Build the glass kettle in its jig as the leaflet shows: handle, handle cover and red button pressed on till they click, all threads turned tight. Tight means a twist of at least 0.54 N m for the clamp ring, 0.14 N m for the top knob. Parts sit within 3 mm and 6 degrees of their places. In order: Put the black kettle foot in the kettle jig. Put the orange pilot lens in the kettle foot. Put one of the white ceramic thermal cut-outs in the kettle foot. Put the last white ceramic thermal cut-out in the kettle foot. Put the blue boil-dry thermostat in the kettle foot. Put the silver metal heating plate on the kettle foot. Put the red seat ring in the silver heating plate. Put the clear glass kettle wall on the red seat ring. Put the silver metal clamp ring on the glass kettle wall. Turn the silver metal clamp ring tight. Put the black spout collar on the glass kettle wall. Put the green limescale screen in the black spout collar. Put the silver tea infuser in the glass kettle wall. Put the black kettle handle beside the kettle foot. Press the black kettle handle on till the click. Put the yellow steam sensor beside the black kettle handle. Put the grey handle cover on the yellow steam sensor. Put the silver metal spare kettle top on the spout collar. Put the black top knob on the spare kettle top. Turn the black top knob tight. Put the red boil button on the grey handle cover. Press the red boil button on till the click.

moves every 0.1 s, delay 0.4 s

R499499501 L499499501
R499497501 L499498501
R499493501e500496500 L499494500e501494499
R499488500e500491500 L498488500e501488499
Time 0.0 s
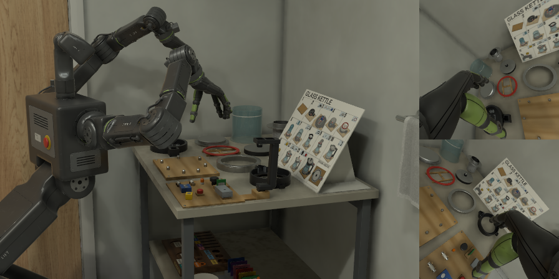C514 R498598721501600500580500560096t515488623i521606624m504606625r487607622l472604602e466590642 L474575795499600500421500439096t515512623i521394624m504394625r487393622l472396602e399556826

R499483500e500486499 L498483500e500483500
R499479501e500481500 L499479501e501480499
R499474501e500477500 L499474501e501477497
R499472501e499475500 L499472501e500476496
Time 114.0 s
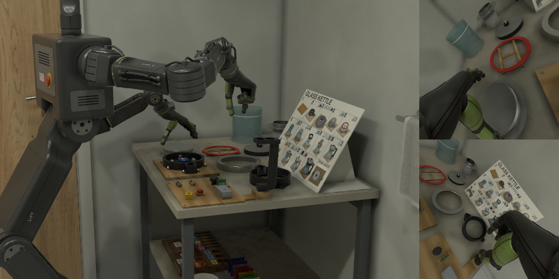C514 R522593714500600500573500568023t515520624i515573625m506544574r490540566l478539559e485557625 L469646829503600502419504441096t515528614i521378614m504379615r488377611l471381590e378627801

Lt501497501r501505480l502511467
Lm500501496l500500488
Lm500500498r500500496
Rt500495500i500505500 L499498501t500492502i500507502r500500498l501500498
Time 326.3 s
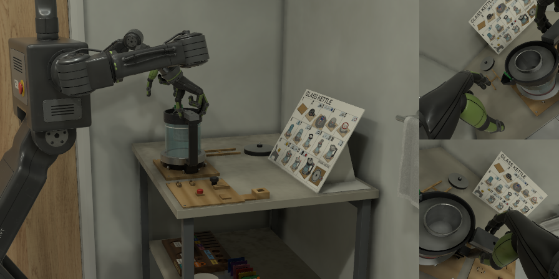C514 R484602751500600503596499528045t514517624i523576625m507577625r490541561l479540556e486542672 L455594805500600500401500485082t515502625i524404625m506405626r490460566l479461559e369587812

R513485463500494500500r500500502l500500501e509493459
R517492453500493500500r500499501e510498448
R519497448499492500500r500499501e508502441
R518499447499491500500l501499501e503504438
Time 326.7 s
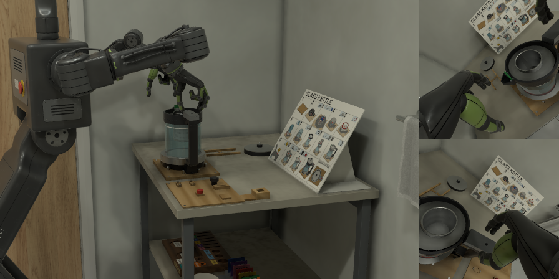C514 R485595748500600503596499529045t515517624i523577625m507577625r490541564l478540558e486538669 L455594806500600500401500485082t515502625i524404625m506405626r490460566l479461559e369587812

R518502447499491500500e498507437
R518502447500492500500
R518502447500492500500
R518503447499491500500
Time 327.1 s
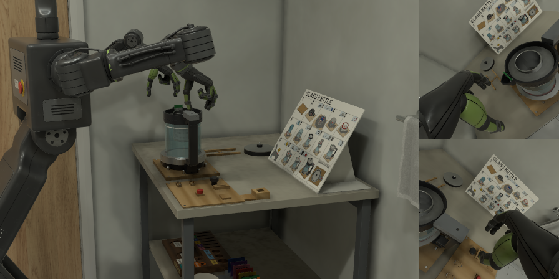C514 R493592729500600502592499540045t515517624i523577625m507577625r490540566l478540559e490536647 L455594805500600500401500485082t515502625i524404625m506405626r490460566l479461559e369587812

R519503447499491500500
R519502448499492500500e473512446
R517502451500492500500e471509454
R515501457500493500500e474512464
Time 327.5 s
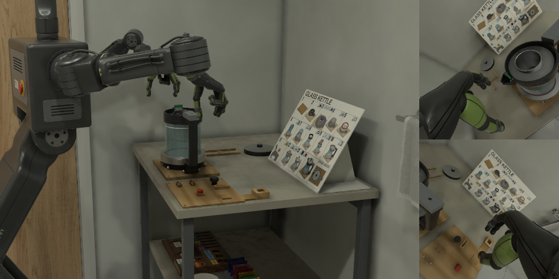C514 R501594706500600502586499551045t515517624i523577625m507577625r490540566l479539560e487540619 L455594805500600500401500485082t515502625i524404625m506405626r490460566l479461559e369587812

R511501468499495500500e481511475
R507501479499496499500e487507484
R503500490e493501492
R500499497
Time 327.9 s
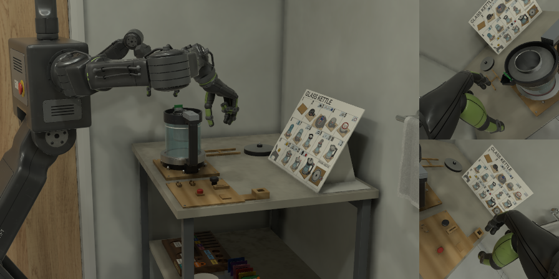C514 R509595685500600501579500561045t515517624i523577625m507577625r490540566l479539560e476546596 L455593805500600500401500485082t515502625i524404625m506405626r490460566l479461559e369587812

hold
hold
hold
hold
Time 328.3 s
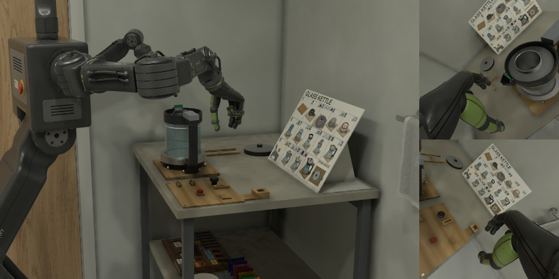C514 R512596677500600501576499565045t515517624i523577625m507577625r490540566l479539560e469549588 L456594805500600500401500485082t515502625i524404625m506405626r490460566l479461559e369587812

Lm500501500
Lt500502500i498497500m499514498
Lt500506499i495493499m498539481
Lt500509499i493491499m499547463
Lt500508498i493493498m501534456
Lt500505499i496497499m502515470
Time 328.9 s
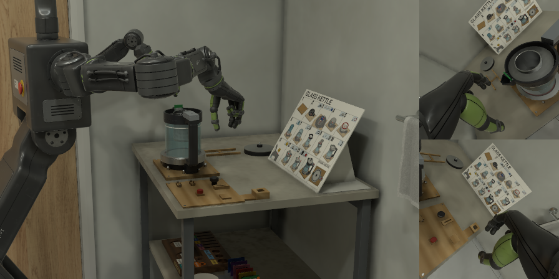C514 R511596677500600500576500565045t515517624i523577625m507577625r490540566l479539560e470549588 L455594805500600500401500485082t515502625i524404625m506405626r490460566l479461559e369587812

Lm501504487
Lm500502493
hold
hold
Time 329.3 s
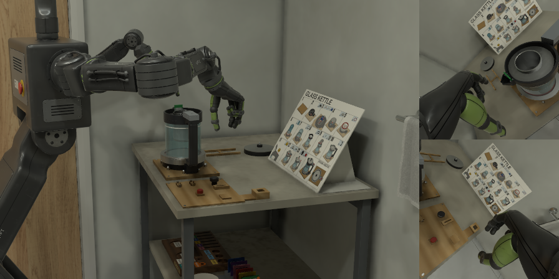C514 R511596677500600500576500565045t515517624i523577625m507577625r490540566l479539560e470549588 L455594805500600500401500485072t515510624i517395624m505452592r490460566l479461559e369587812

L499497499500499499500
L499495498499497499500
L498505496498492497500
L498520494497487495500
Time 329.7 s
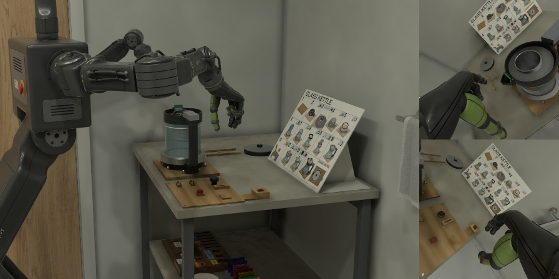C514 R511596677500600500576500565045t515517624i523577625m507577625r490540566l479539560e470549588 L455594805500600500401500485072t515512623i515395624m506457575r490460566l479461559e369587812

L497530493497484495500
L497533492496483494500
L497534492496483493500
L497534491496482493500
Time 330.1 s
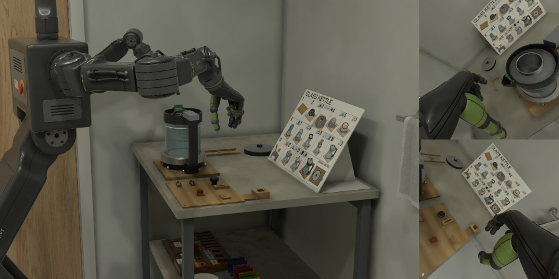C514 R511596677500600500576500565045t515517624i523577625m507577625r490540566l479539560e470549588 L456594804502600498402502480071t515512623i515395624m506457574r490460566l479461559e368587811

L498533491496482494500
L498534491496483494500
L497534491497483494500
L497533491497482494500
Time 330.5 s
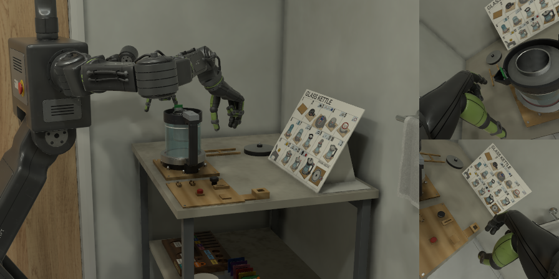C514 R511596677500600500576500565045t515517624i523577625m507577625r490540566l479539560e470549588 L455608801512599494410508456071t515512623i515395624m506457574r490460566l479461559e360596807

L498534491496482494500
L498534491496483493500
L499531492497484494500
L502527492497485495500
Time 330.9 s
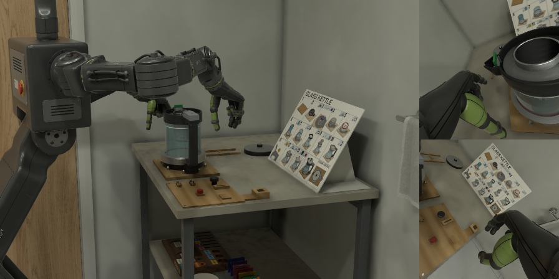C514 R511596677500600500576500565045t515517624i523577625m507577625r490540566l479539560e470549588 L455622797522597492426512434071t515512623i515395624m506457574r490460566l479461559e355606800

L507519494498490496500
L510509496499495498500
L508502498
hold
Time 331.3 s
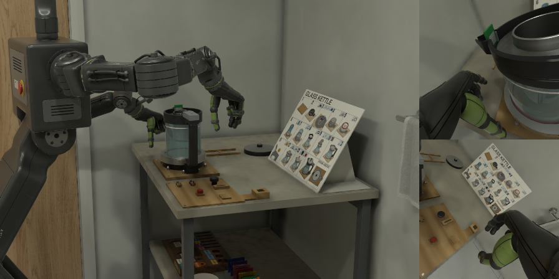C514 R511596677500600500576500565045t515517624i523577625m507577625r490540566l479539560e470549588 L455637794533594493446513417071t515512623i515395624m506457574r490460566l479461559e352617788

hold
hold
hold
hold
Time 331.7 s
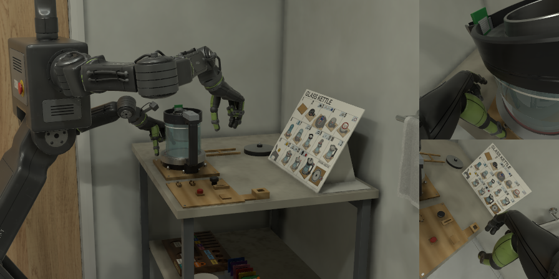C514 R512596677500600500576500565045t515517624i523577625m507577625r490540566l479539560e470548588 L459642792537593494455512412071t515512623i515395624m506457574r490460566l479461559e355622782

L499499501
hold
L499499501
hold
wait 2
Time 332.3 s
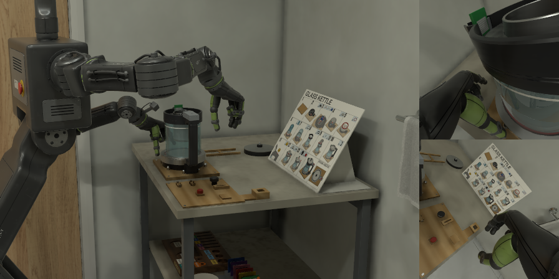C514 R511596677500600500576500565045t515517624i523577625m507577625r490540566l479539560e470549588 L459642792537593494455513412071t515512623i515395624m506457574r490460566l479461559e355622782

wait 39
L501499500
L503499500
hold
hold
hold
hold
hold
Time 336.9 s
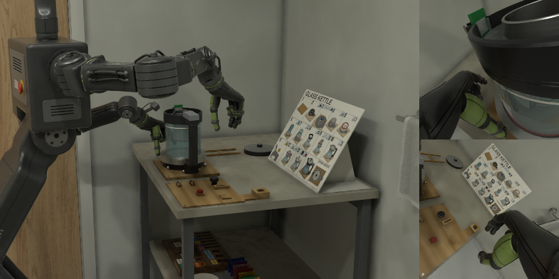C514 R511596677500600500576500565045t515517624i523577625m507577625r490540566l479539560e470549588 L459642792537593494455513412071t515512623i515395624m506457574r490460566l479461559e356622782

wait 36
L500499500
hold
L501499500
hold
hold
hold
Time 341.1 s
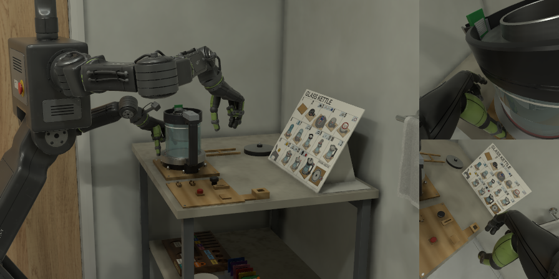C514 R511596677500600500576500565045t515517624i523577625m507577625r490540566l479539560e470549588 L460642792537593494455513412071t515512623i515395624m506457574r490460566l479461559e357622782

hold
hold
hold
hold
Lt501500500
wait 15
Lt502499500
hold
hold
hold
Lt501499500
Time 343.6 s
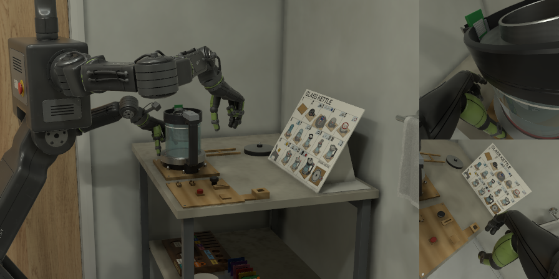C514 R511596677500600500576500565045t515517624i523577625m507577625r490540566l479539560e470549588 L460642792537593494455513412072t515512623i515395624m506457574r490460566l479461559e357622782

hold
Lt501498500
Lt502497500
hold
Lt502497501
hold
Lt502497501
L499500500t502498501
Lt502498500
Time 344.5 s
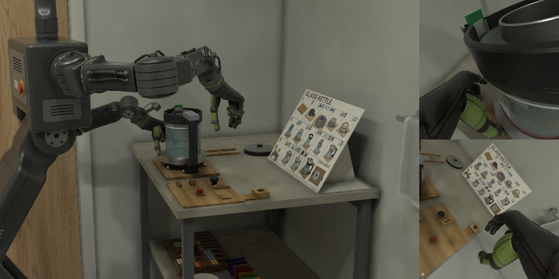C514 R511596677500600500576500565045t515517624i523577625m507577625r490540566l479539560e470549588 L460642792537593494455513412069t515510623i515395624m506457574r490460566l479461559e357622782

Lt502499500
hold
Lt502498501
hold
hold
L500499500
L501499500t501499500
hold
Lt502498500
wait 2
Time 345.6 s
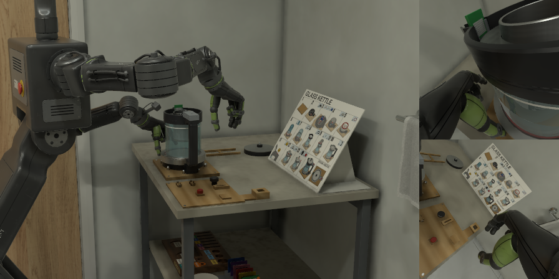C514 R511596677500600500576500565045t515517624i523577625m507577625r490540566l479539560e470548588 L460642792537593494455512412069t515510623i515395624m506457574r490460566l479461559e357622782

hold
Lt503499500
hold
Lt504499500
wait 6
Lt504499501
hold
hold
hold
hold
hold
Lt504498500
hold
hold
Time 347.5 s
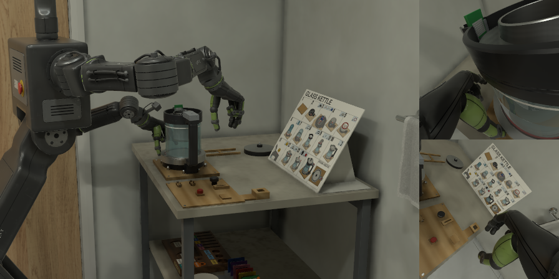C514 R511596677500600500576500565045t515517624i523577625m507577625r490540566l479539560e470548588 L460642792537593494454512412069t515510622i515395624m506457574r490460566l479461559e357622782

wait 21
L501499500
L502499500
hold
hold
hold
hold
hold
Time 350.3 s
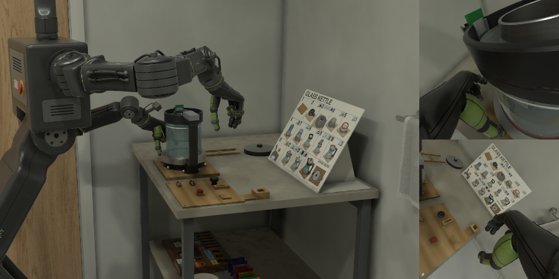C514 R511596677500600500576500565045t515517624i523577625m507577625r490540566l479539560e470548588 L461642792537593494454513412068t515509622i515395624m506457574r490460566l479461559e358622782

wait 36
L496499500
L492499500
L488499501
L486498502t499502501
L487498502t497503501
L491500501t497503500
L495500501
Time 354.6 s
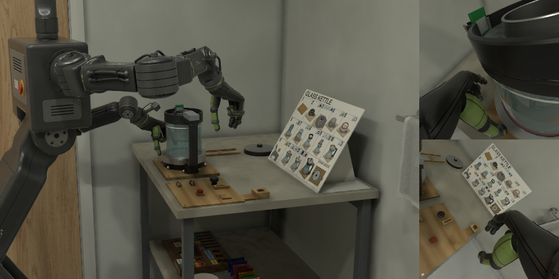C514 R512596677500600500576500565045t515517624i523577625m507577625r490540566l479539560e470548588 L459642792537593494455513412068t518508623i515395624m506457574r490460566l479461559e356622782

hold
hold
hold
hold
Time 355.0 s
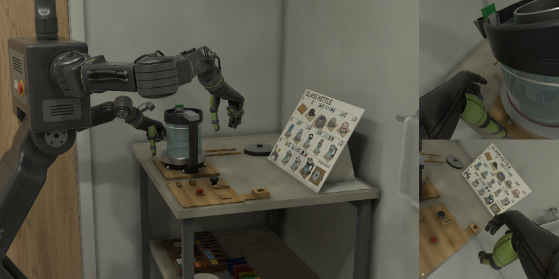C514 R511596677500600500576500565045t515517624i523577625m507577625r490540566l479539560e470549588 L455642793537593494455513412071t516512623i515395624m506457574r490460566l479461559e352621783

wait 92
L499490500
L499482500
L499479500
L499481500
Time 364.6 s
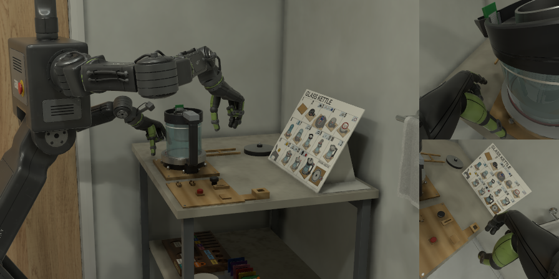C514 R511596677500600500576500565045t515517624i523577625m507577625r490540566l479539560e470549588 L455642793537593494455513412071t516512623i515395624m506457574r490460566l479461559e351621783

L499488500
hold
hold
hold
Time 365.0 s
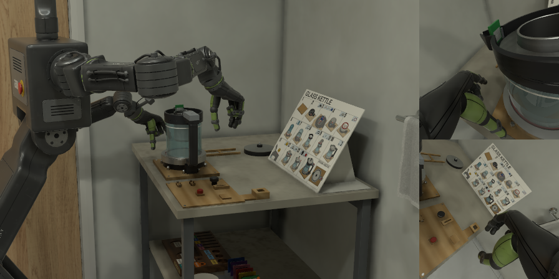C514 R511596677500600500576500565045t515517624i523577625m507577625r490540566l479539560e470549588 L455635793537593495455513412071t516512623i515395624m506457574r490460566l479461559e353620784

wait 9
L499498500e501503496
L500498500e504511483
L500499499e506518472
Le507519466
L499499499e509518464
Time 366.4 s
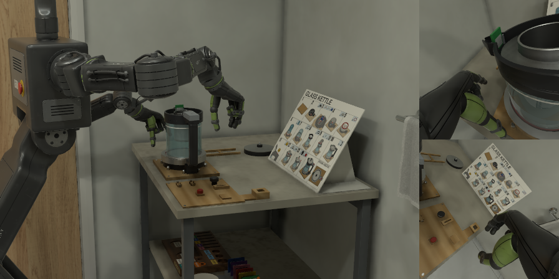C514 R511596677500600500576500565045t515517624i523577625m507577625r490540566l479539560e470549588 L455634793537593494455513412071t516512623i515395624m506457574r490460566l479461559e354620785

Le511516464
L500499500500501499500e513514464
Le514511464
L499499500500500500500e510506475
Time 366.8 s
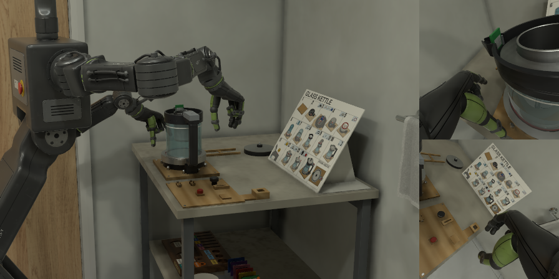C514 R511596677500600500576500565045t515517624i523577625m507577625r490540566l479539560e470549588 L455634793537593494455513412071t516512623i515395624m506457574r490460566l479461559e356626775

hold
hold
hold
L499499500
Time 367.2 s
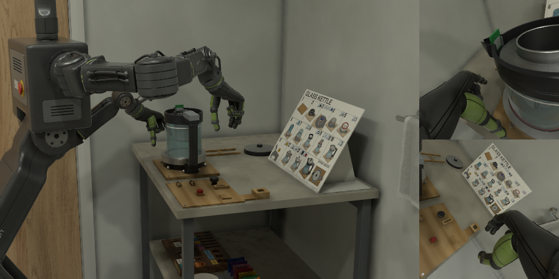C514 R511596677500600500576500565045t515517624i523577625m507577625r490540566l479539560e470549588 L455634793537593494455513412071t516512623i515395624m506457574r490460566l479461559e362632759

hold
B502501500
B509506499
B519514499
B529522498
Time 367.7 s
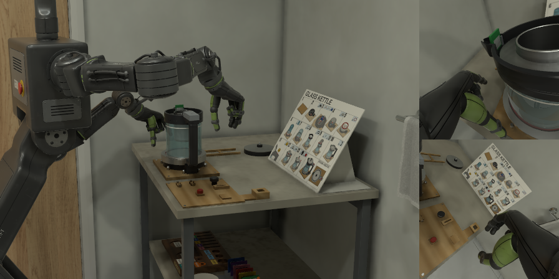C514 R511596677500600500576500565045t515517624i523577625m507577625r490540566l479539560e470549588 L455634793537593495455513412071t516512623i515395624m506457574r490460566l479461559e363633757

B538528498
B545532497
B550536497
B552537497
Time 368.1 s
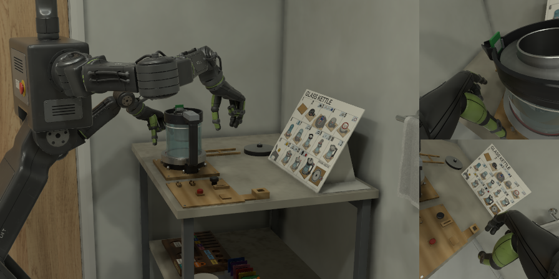C514 R513596679501600501576499565045t515517624i523577625m507577625r490540566l479539560e472548592 L456633795537593495455513412071t516512623i515395624m506457574r490460566l479461559e365633761

B552537497
B550536497
B545533497
B538528498
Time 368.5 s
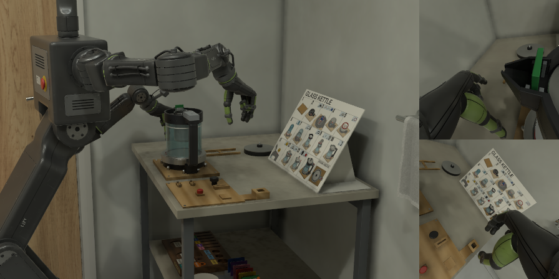C514 R523596700500600500577500564045t515517624i523577625m507577625r490540566l479539560e481548612 L467634817537593494454513412071t516512623i515395624m506457574r490460566l479461559e375632782

B530522498
B521515499
B510507499
hold
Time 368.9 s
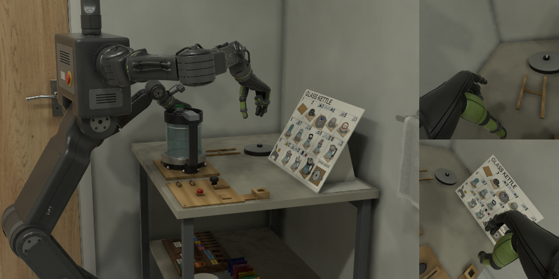C514 R535596723500600500577500563045t515517624i523577625m507577625r490540566l479539560e491549635 L481634840537593494453512412071t516512623i515395624m506457574r490460566l479461559e388633805

hold
hold
hold
hold
